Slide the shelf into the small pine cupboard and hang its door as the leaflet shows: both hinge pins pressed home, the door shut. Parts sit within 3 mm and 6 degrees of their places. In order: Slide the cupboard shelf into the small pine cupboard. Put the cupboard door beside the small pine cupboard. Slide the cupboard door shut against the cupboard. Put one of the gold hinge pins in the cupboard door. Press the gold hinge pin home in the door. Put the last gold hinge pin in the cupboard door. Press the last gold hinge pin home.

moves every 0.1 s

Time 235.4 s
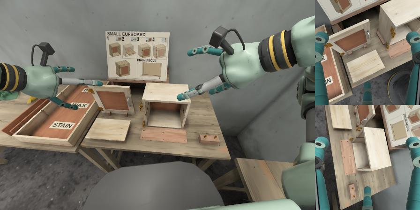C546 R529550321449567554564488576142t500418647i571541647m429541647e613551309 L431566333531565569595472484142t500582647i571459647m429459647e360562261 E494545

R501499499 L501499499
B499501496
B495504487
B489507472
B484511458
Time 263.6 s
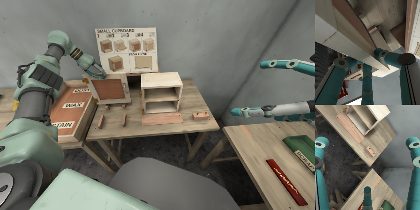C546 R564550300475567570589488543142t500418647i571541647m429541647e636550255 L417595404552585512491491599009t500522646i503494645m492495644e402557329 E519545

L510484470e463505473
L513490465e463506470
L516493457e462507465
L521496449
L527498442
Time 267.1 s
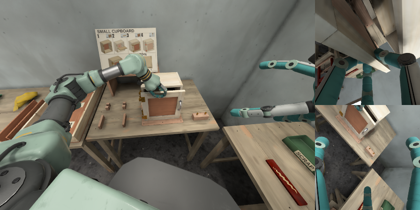C546 R564551300475567570589488543142t500418647i571541647m429541647e635550255 L507610375553584512493491599009t500522646i503494645m492495644e415572335 E519545

L500500498t500488495i488510491m510506494
Lt500497499i496503498m503502499
Lt500501500i501500500m499500500
Lt500502500i502499500m498499500
Lt500503500i503498500m497498500
Lt500504500i505498500m496497500
Lt500510499i520491500m488493501
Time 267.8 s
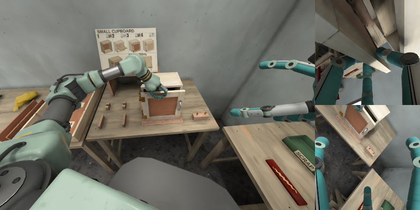C546 R564551301475567570589488543142t500418647i571541647m429541647e635550255 L507610375553584512493491599020t500528647i507492646m487492644e415572335 E519545

Lt500506500i518493501m488493502
L499498499t500501500i514495501m490495502
Lt500496500
L499497500
L500495501
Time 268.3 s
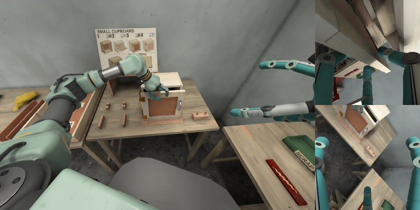C546 R564551301475567570589488543142t500418647i571541647m429541647e635550255 L507610375553584512493491599041t500529646i524486647m476486646e415572335 E519545

L500491501i501500500
L500485500
L500480500
L500478499
L500479499
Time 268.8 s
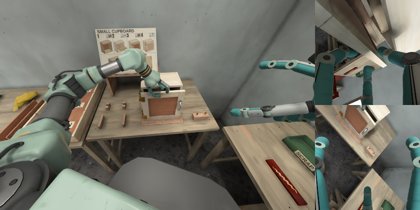C546 R564551301475567570589488543142t500418647i571541647m429541647e635550255 L507604376553584512493491599041t500529646i525486647m476486646e416569336 E519545

L499486499
hold
hold
hold
L501499489501495500500t500495500i496502500m504502500
L502500477502491500500t500491500i493504500m506504500
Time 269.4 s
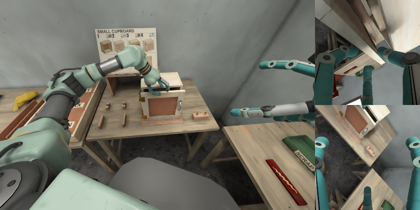C546 R564551301475567570589488543142t500418647i571541647m429541647e635550255 L507601375553584512492491599039t500528646i524486647m476486646e415567336 E519545

L503502463503485501500t500491497i488507495m512507495
L504504456504481502500t500498500i498501500m502501500
L504509457505478502500t500497501i498501501m502501501
L504515463505477502500t500499501
L504523473505476501500i498501500m502501500
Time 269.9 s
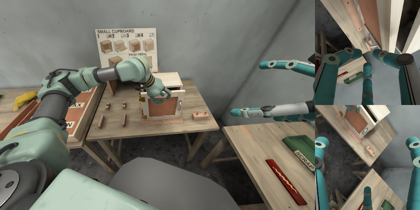C546 R564550301475567570589488543142t500418647i571541647m429541647e635550256 L509604361545584530467484593023t500519646i517490647m483490646e413566335 E519545

L504529482505476501500t500485493i480511489m520511489
L503535490505476501500t500499500i499501500m501500500
L502538495505476501500t500494498i491505496m509505496
L502540498505476502500t500507504i508495505m492495505
L502541499505476502500
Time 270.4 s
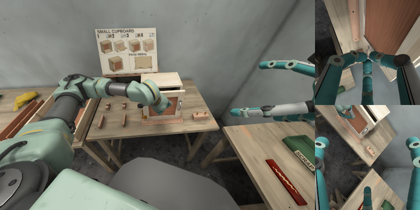C546 R564551301475567570589488543142t500418647i571541647m429541647e635551255 L509619357530582549439477575005t500513644i508495643m492495643e422572338 E519545

L502542500505476502500t500505502
L502542500505476501500
L502542500506476501500m498499500
L502543501506476502500i501500500
L502545503505477502500
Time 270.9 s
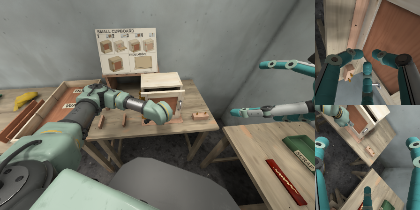C546 R564551301475567570589488543142t500418647i571541647m429541647e635550255 L510637358509578562418471549019t500518646i515491647m485491646e437584339 E519545

L501547506505478502500
L500546510504482501500
L499545513503487501500
L498540515502491500500
L497535516501494500500
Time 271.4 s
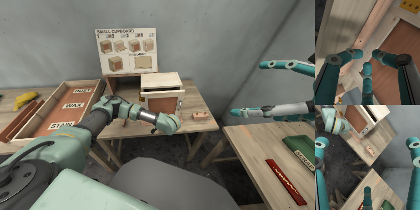C546 R564551301475567570589488543142t500418647i571541647m429541647e635550255 L510656362491575566409467526020t500518646i516491647m484491646e447596335 E519545

L498524516
L498513517
L498505517
L497501517
L497499517
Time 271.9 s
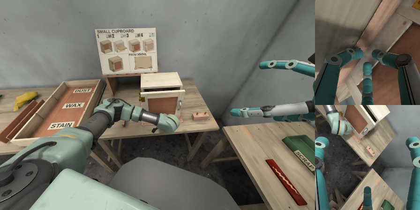C546 R564551301475567570589488543142t500418647i571541647m429541647e635550255 L509663370489574566409467523020t500518646i516491647m484491646e448598334 E519545

L496499518
L496499520
L496499521
L496499521t500501501
L496498520
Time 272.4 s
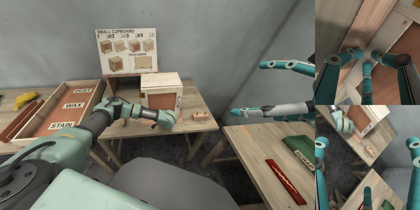C546 R564551301475567570589488543142t500418647i571541647m429541647e635551256 L508663377490575566409467523018t500516646i516491647m486490646e448596335 E519545

L496498518m497501502
L497498514t500503502
Lt500504502
Lt500502501
L498499502
